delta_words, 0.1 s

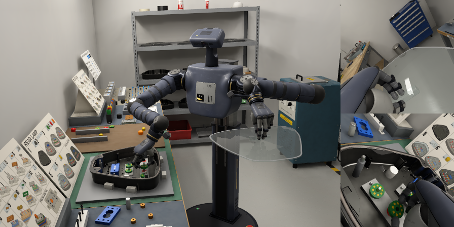R -151 692 1437, 0 100 0, -90 0 -43, 16, tips 17 25 106, 17 67 108, 6 45 63, -10 42 56, -22 42 51. L 342 500 1295, 3 98 -18, -15 19 97, 7, tips 15 -35 124, 23 -58 125, 5 -57 126, -10 -43 56, -22 -42 51. Base. Camera 734, -1 29 96, 100 4 0

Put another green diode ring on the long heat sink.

R down 9 close 15t500506498i501492497m500500500r500500500l501500501 L up 2 tipaway 0 close 7t502481493i498510496m500509496r500500500l501501501 B500500500
